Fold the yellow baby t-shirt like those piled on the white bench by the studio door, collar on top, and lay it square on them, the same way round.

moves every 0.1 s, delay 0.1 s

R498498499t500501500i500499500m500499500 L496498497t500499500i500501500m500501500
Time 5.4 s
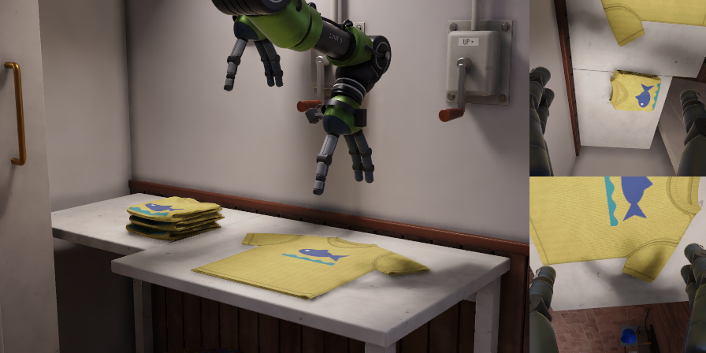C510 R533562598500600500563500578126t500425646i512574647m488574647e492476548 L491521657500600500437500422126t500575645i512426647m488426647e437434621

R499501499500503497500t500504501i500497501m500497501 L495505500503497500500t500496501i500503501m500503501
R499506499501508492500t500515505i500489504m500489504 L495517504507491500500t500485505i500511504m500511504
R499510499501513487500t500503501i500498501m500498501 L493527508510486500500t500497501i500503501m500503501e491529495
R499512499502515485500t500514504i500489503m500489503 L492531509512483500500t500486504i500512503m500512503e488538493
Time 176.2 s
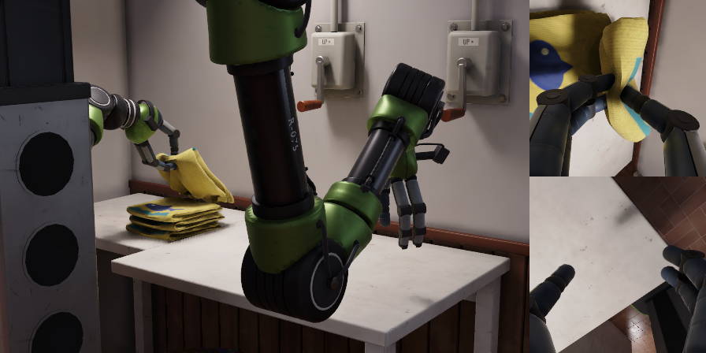C510 R551573552506600507523506403090t500446645i512553647m488553647e507567475 L445564669546577545555436554002t500509643i512491645m488489645e410566555

L491511488503500497500
L492511489503500497500
L493512489503500497500
L493512489
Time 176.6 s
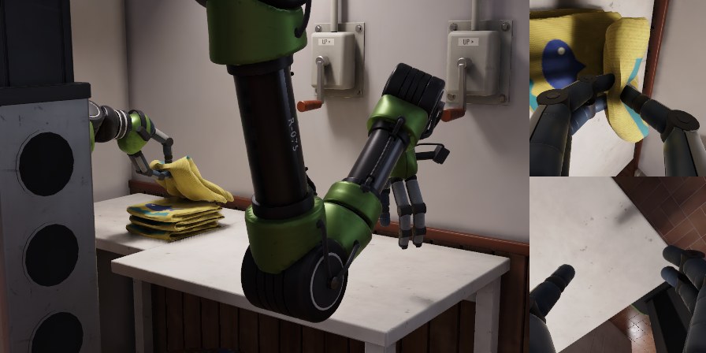C510 R551573552506600507523506403090t500446645i512553647m488553647e507567475 L442568666548573548552432551002t500509643i512491645m488489645e409567548

L494512490502500497500
L494512490503500497500
hold
L497504495
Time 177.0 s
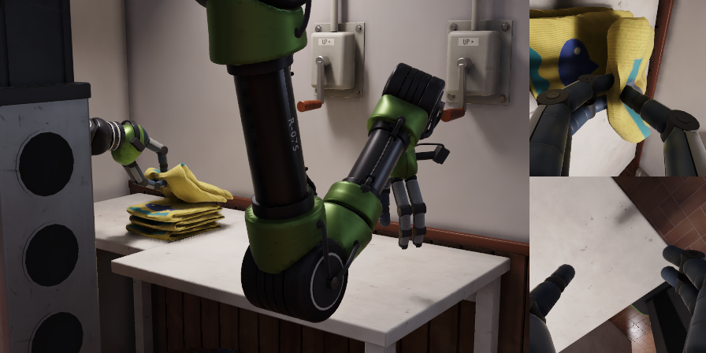C510 R551573552506600507523506403090t500446645i512553647m488553647e507567475 L440572662551570550550429550002t500509643i512491645m488489645e409568543

L499501498
hold
hold
hold
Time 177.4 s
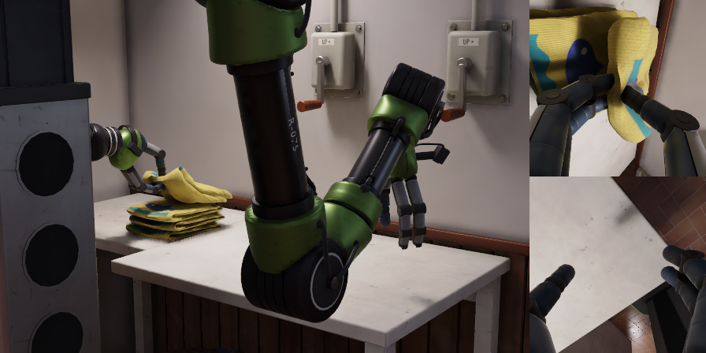C510 R551573552506600507523506403090t500446645i512553647m488553647e507567475 L440574662551569551549428549002t500509643i512491645m488489645e409568541

L498503496
L495507493
L493510490501499499500
L493511490
L494510490501499499500
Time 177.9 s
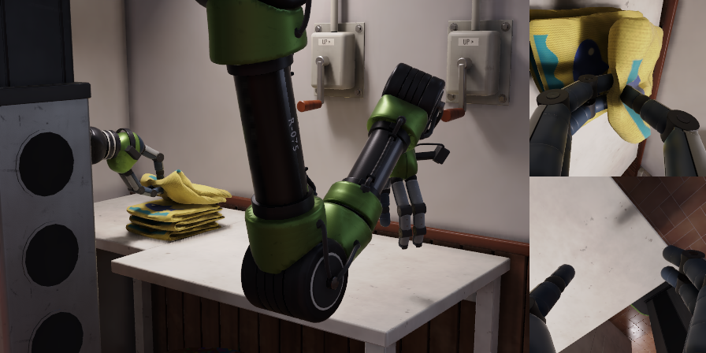C510 R551573552506600507523506403090t500446645i512553647m488553647e507567475 L439576660551569551549428549002t500509643i512491645m488489645e409569539

L495508492501499499500
L495507493
L496507494501499499500
L496507494
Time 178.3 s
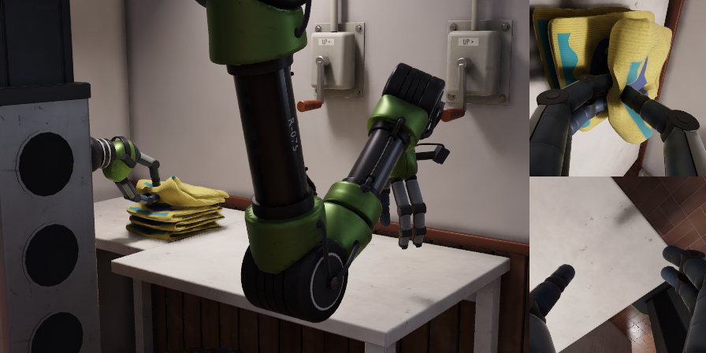C510 R551573552506600507523506403090t500446645i512553647m488553647e507567475 L437579657552568552548427548002t500509643i512491645m488489645e409569535

L496506494501499499500
L497504495
hold
hold
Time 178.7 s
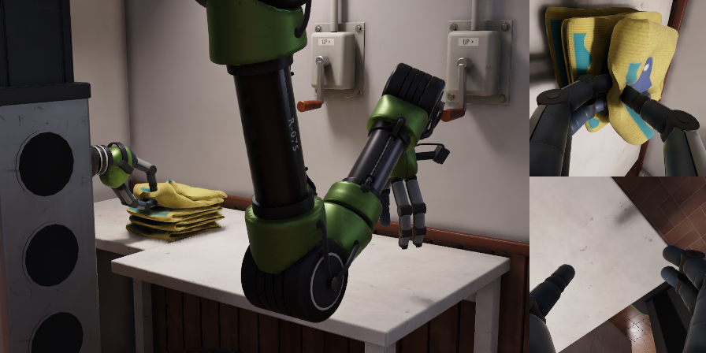C510 R551573552506600507523506403090t500446645i512553647m488553647e508567475 L436581656552567553547426548002t500509643i512491645m488489645e409569533

hold
L498500498
L496500495
L494500494500499500500
L494499493
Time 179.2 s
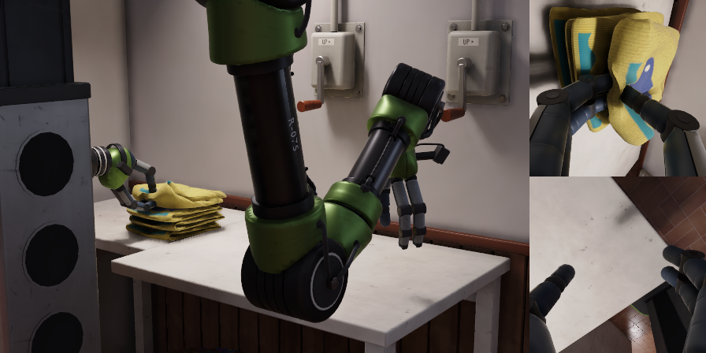C510 R551573552506600507523506403090t500446645i512553647m488553647e508567475 L435582655552567553546426548002t500509643i512491645m488489645e409569532

hold
hold
hold
hold
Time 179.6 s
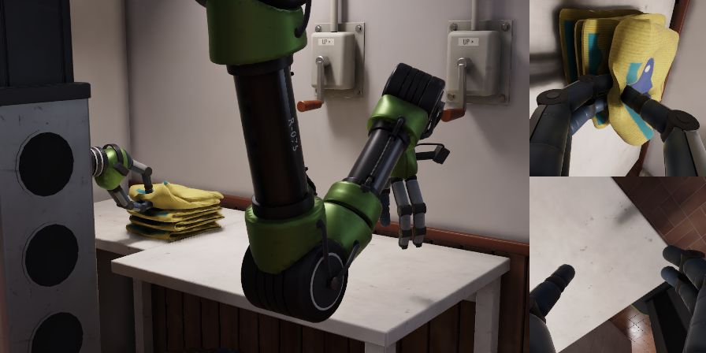C510 R551573552506600507523506403090t500446645i512553647m488553647e508567475 L434582654551567554546426549002t500509643i512491645m488489645e410569531

Lt500493497i500505498m500507498
L499499498t500499500i500499500m500502500
L499497498t500508501i500492501m500494501
L500495498t500509502
L500495499t500514501i500488501m500489500
L500495499t500507501i500495501m500495500
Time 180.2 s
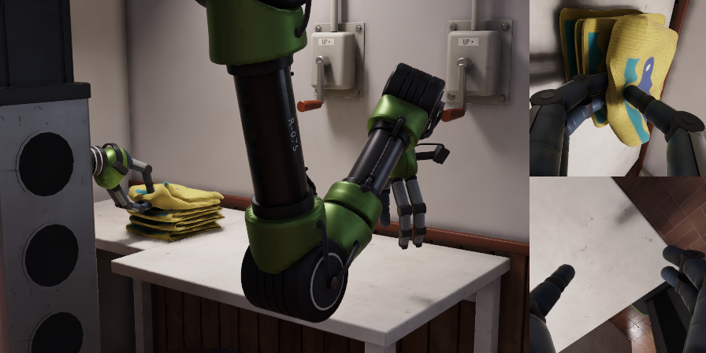C510 R551573552506600507523506403090t500446645i512553647m488553647e508567475 L434581654551567554546426549015t500516645i512484646m488484646e410569531

L500496499t500508500i500492500m500492500
L500496499t500504500i500496500m500496500
L500496499t500507500i500493500m500493500
L500496499t500504500m500496500
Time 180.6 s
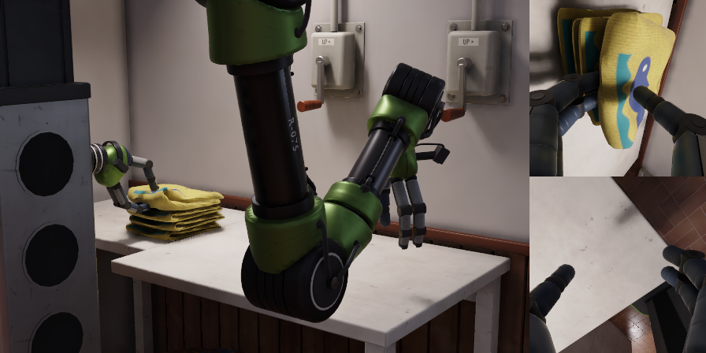C510 R551573552506600507523506403090t500446645i512553647m488553647e508567475 L434580654551567554546426549032t500525645i512477646m488476646e410569531

L500496499t500506500i500493500m500493500
L500496499i500496500m500496500
L499496499t500506500i500494500m500494500
L499496499t500504500
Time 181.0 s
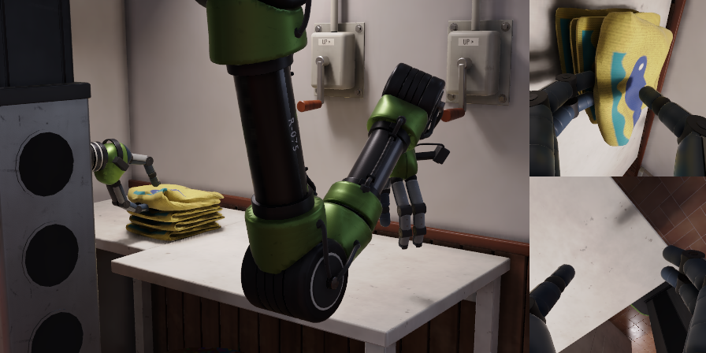C510 R551573552506600507523506403090t500446645i512553647m488553647e508567475 L434579654551567554546426549044t500531645i512470647m488470646e410569531

L499496499t500506500i500493500m500494500
L499496498500500501500t500504500i500496500m500496500
L496495494t500505500i500494500m500494500
L493494490499499502500m500496500
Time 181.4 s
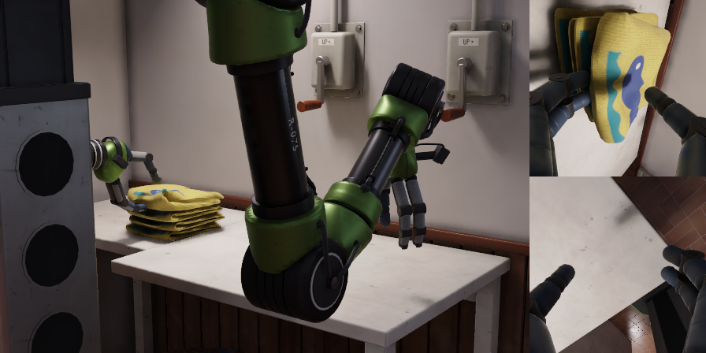C510 R551573552506600507523506403090t500446645i512553647m488553647e508567475 L433578653551567554546426549056t500537645i512464647m488465646e410569531

L490493486498499502500t500505500i500495500m500495500
L490492485498499502500
L491488487497499503500t500505500i500496500m500495500
L493484490497499503500i500496500
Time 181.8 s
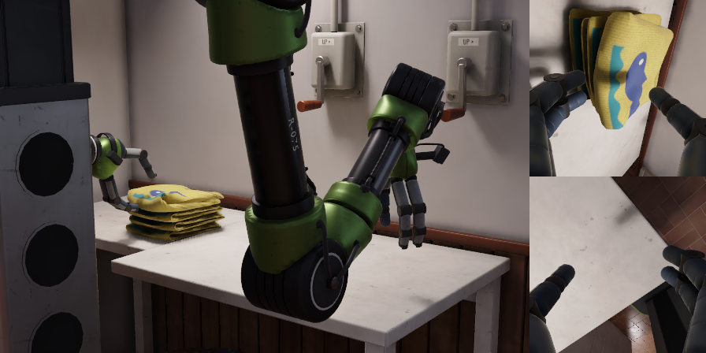C510 R551573552506600507523506403090t500446645i512553647m488553647e508567475 L430576649549569553548428551065t500542645i512460647m488460646e410569528

L493481492496499504500t500504500i500495500m500495500
L494479492496499504500t500503500
L494478492495499504500t500505500i500495500m500495500
L495478493495499504500
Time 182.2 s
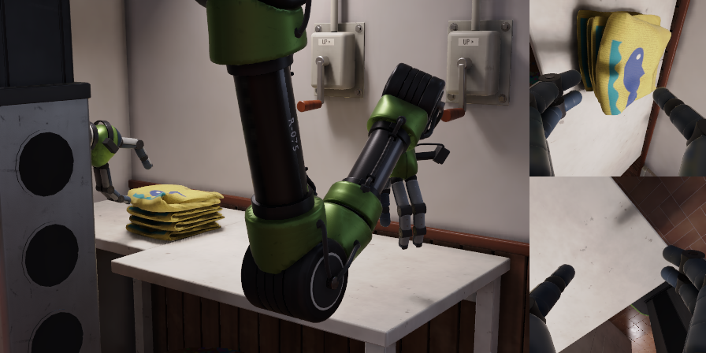C510 R551573552506600507523506403090t500446645i512553647m488553647e508567475 L428570646545574550550433554074t500546645i512455647m488455646e410569529

L496477496495499504500t500504500i500496500m500496500
L499476498495499505500t500503500i500497500m500497500
L500475500495499505500
L501475501495499505500t500503500i500497500m500497500
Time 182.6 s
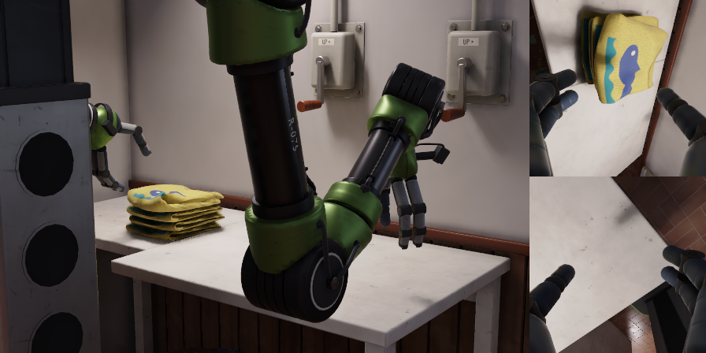C510 R551573552506600507523506403090t500446645i512553647m488553647e508567475 L427562645541579546553438559083t500550645i512451647m488451647e409569533

L501475501494499505500
L501474501494499505500t500503500i500497500m500497500
L501474501494499505500
L501475501495499505500
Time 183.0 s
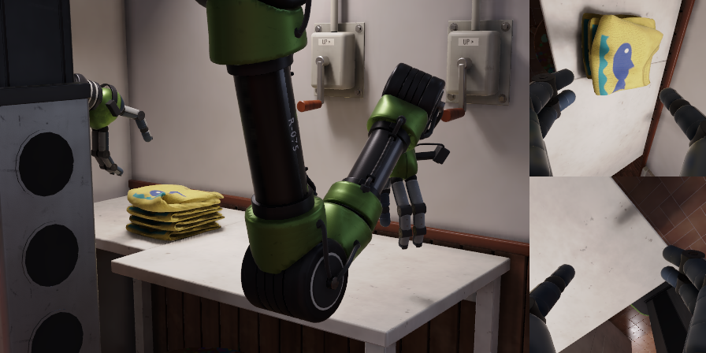C510 R551573552506600507523506403090t500446645i512553647m488553647e508567475 L427554646535584541555446563088t500553645i512448647m488448647e408568542

L501482500
hold
hold
hold
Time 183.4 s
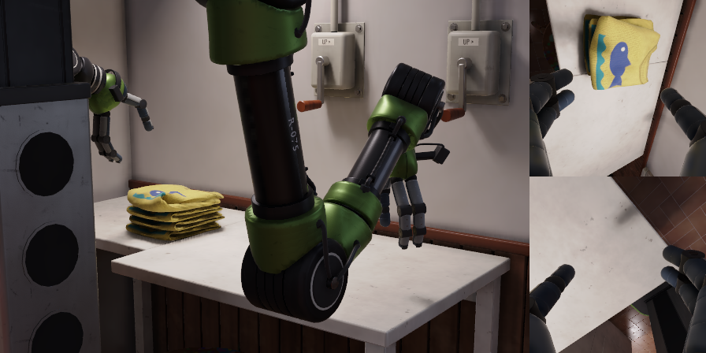C510 R551573552506600507523506403090t500446645i512553647m488553647e507567475 L428549646532587538557450566090t500554645i512447647m488447647e407567549

hold
L514503503499500500500
L528507507499499500500
L539510509499498501500
L543511510499498501500
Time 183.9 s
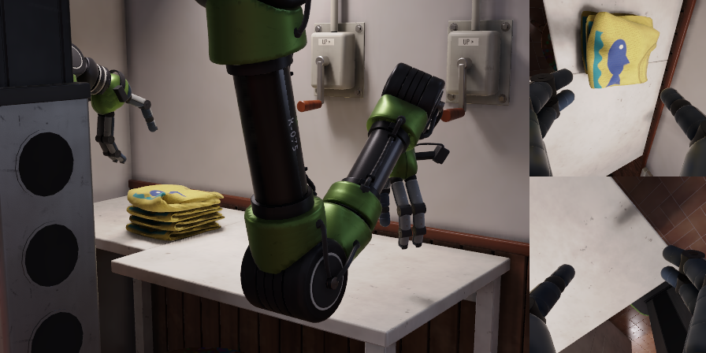C510 R550573552506600507523506403090t500446645i512553647m488553647e507567475 L431550647532587537556451566090t500554645i512447647m488447647e408567550

L543511510499498501500
L543511510499498500500
L543511510499498500500
L542512510499498500500
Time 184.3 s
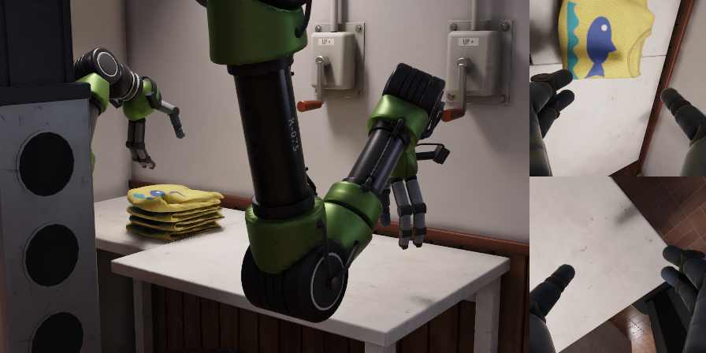C510 R551573552506600507523506403090t500446645i512553647m488553647e507567475 L446554651530588537555453568090t500554645i512447647m488447647e412567551

L540513512499498501500
L538514514499498501500
L537515516499497501500
L536515516499497501500
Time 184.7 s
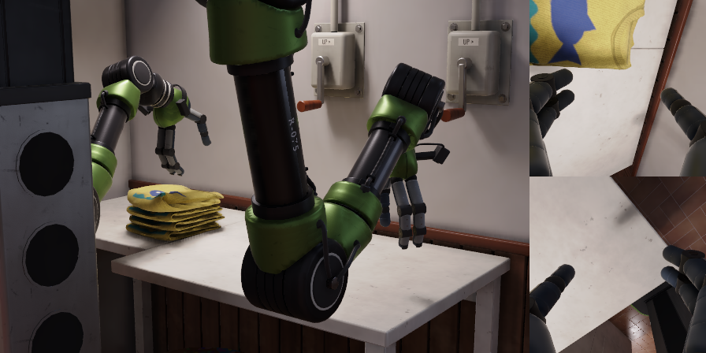C510 R551573552506600507523506403090t500446645i512553647m488553647e507567475 L459559656528589536554454571090t500554645i512447647m488447647e416566554

L535515516499498501500
L535515516499498501500
L535515517499498501500
L534516516499498501500
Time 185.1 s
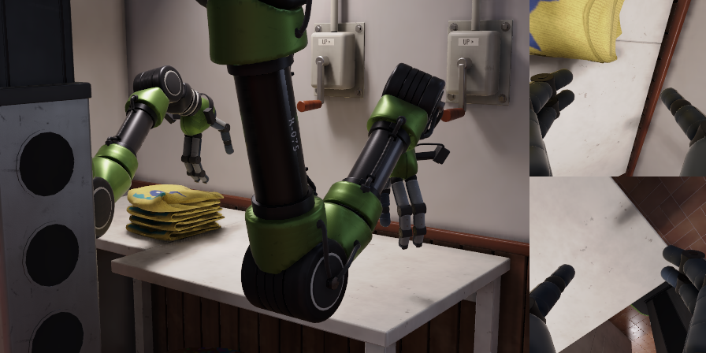C510 R551573552506600507523506403090t500446645i512553647m488553647e507567475 L471564661526590535553456573090t500554645i512447647m488447647e421564558

L525517512
L514518508
L506518504
L503518503500500500500
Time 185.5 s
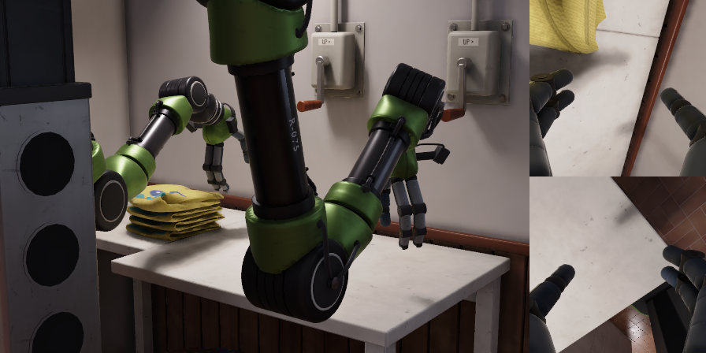C510 R551573552505600507523506403090t500446645i512553647m488553647e507567475 L480570666524591535552458574090t500554645i512447647m488447647e425562562

L502519503
L502518503
L501513502
hold
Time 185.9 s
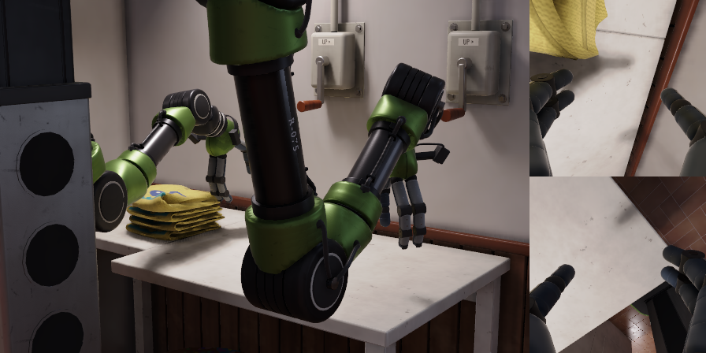C510 R551573552506600507523506403090t500446645i512553647m488553647e507567475 L481577668524591534552458574090t500554645i512447647m488447647e424562561

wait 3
L500499499
hold
L499499501
L497499503
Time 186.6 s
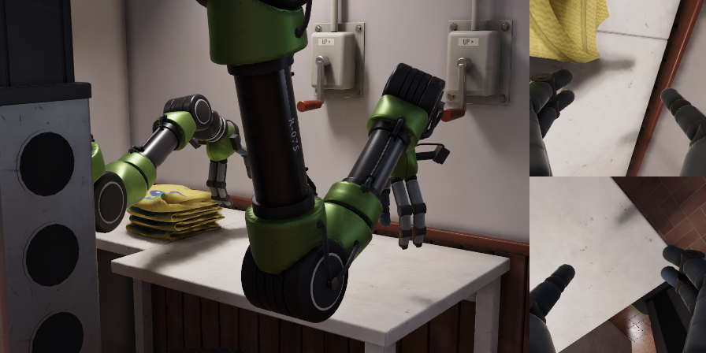C510 R551573552505600507523506403090t500446645i512553647m488553647e507567475 L482578668524591534552458574090t500554645i512447647m488447647e424562561

L495499505
L495499505
L495499505
L496499505
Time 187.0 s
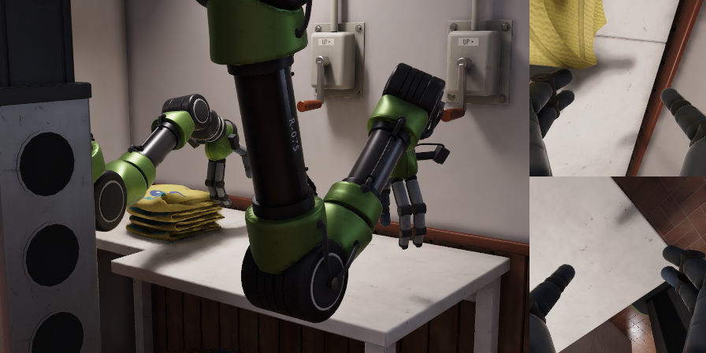C510 R551573552505600507523506403090t500446645i512553647m488553647e507567475 L480578670524591535552458574090t500554645i512447647m488447647e424562562

L496499505
L496499505
L495499505
L495499505
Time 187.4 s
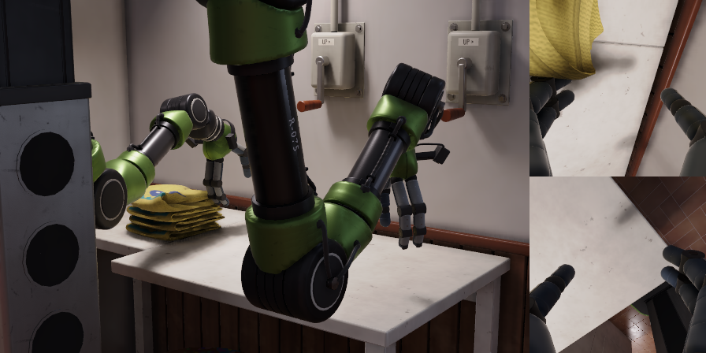C510 R551573552505600507523506403090t500446645i512553647m488553647e507567475 L479578671524591534552458574090t500554645i512447647m488447647e424562563

L495499505
L496499505
L497499503
hold
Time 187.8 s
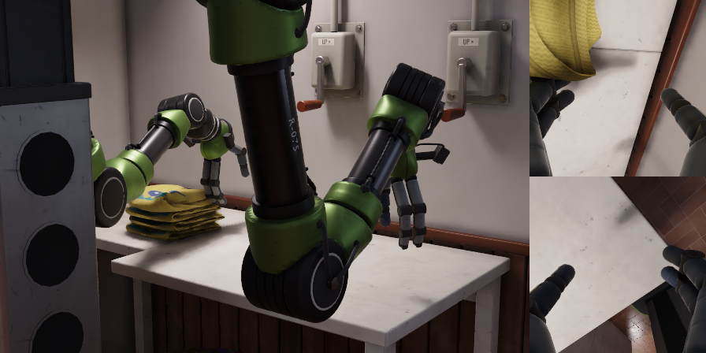C510 R551573552506600507523506403090t500446645i512553647m488553647e507567475 L478578673524591534552458574090t500554645i512447647m488447647e424561565

hold
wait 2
L502499497
L504499494501499500500
L506498492
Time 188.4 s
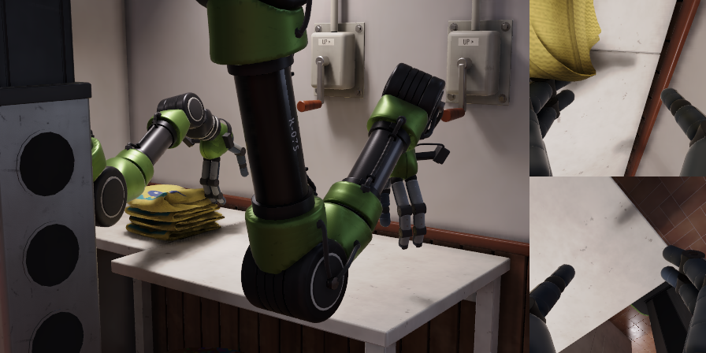C510 R551573552506600507523506403090t500446645i512553647m488553647e507567475 L478578674524591534552458574090t500554645i512447647m488447647e424561565

L507498491
L507498491
L506497491
L502491491
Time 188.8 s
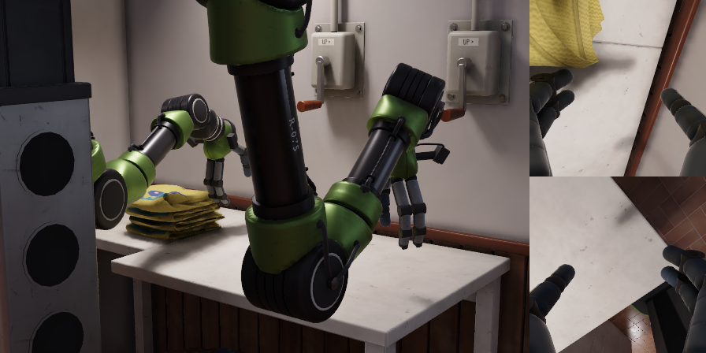C510 R551573552505600507523506403090t500446645i512553647m488553647e507567475 L480578671524590535551457575090t500554645i512447647m488447647e424562563

L497485490
L493481490
L491479489
L491478490
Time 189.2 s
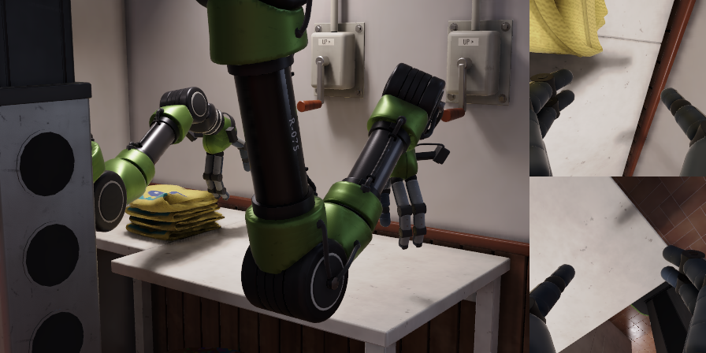C510 R551573552505600507523506403090t500446645i512553647m488553647e507567475 L479574668524590536551457574090t500554645i512447647m488447647e424562562

L490478490
L484481490
L475484490500501500500
L469487491500502500500
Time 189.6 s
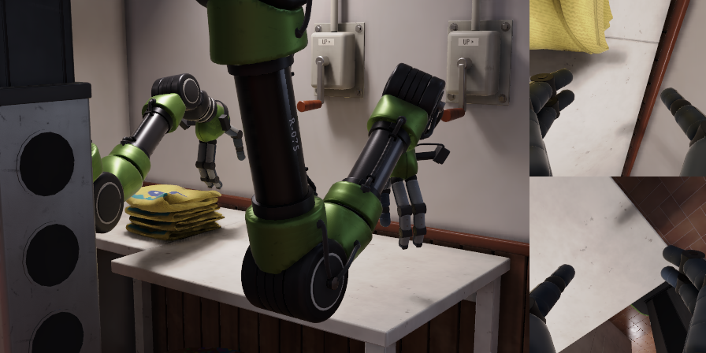C510 R551573552505600507523506403090t500446645i512553647m488553647e507567475 L475567665524590536551457574090t500554645i512447647m488447647e423563561

L466487491
L466488491500502500500
L467489491500502500500
L471493492
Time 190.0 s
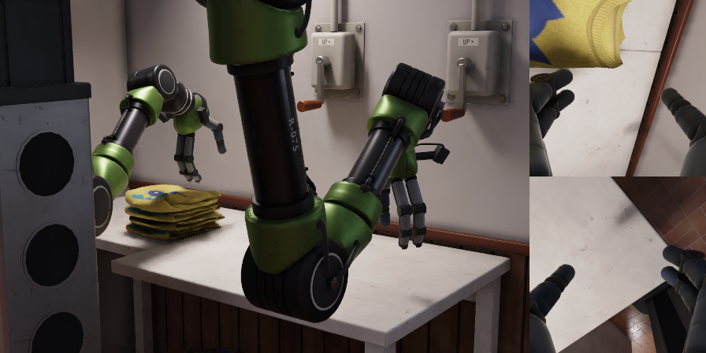C510 R551573552505600507523506403090t500446645i512553647m488553647e507567475 L464563662525590535553457573090t500554645i512447647m488447647e419564559

L476497492
L480500492
L482502492
L482502492
